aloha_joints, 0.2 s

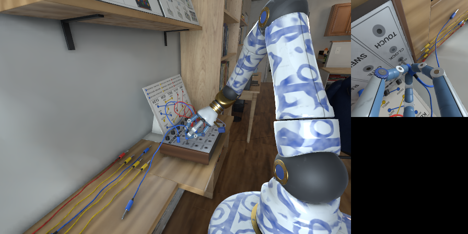R joints 57 26 5 116 54 58 -133, 442 -206 102, 53 48 -70, 52 47 71, 11, tips 0 -12 145, 13 6 146, -13 5 146. Torso joints 523. Base. Camera 120 356 459, 53 -76 -39, -83 -56 -4
[0.993, 0.458, 0.087, 2.017, 0.947, 1.005, -2.323, 0.08, 0.000, -0.012, 0.145, 0.013, 0.006, 0.146, -0.013, 0.005, 0.146, 0.523, 0.000, 0.000, 0.000]

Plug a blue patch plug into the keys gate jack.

[0.995, 0.474, 0.090, 2.021, 0.956, 0.990, -2.341, 0.00, 0.000, -0.011, 0.145, 0.010, 0.006, 0.145, -0.008, 0.005, 0.144, 0.523, 0.000, 0.000, 0.000]
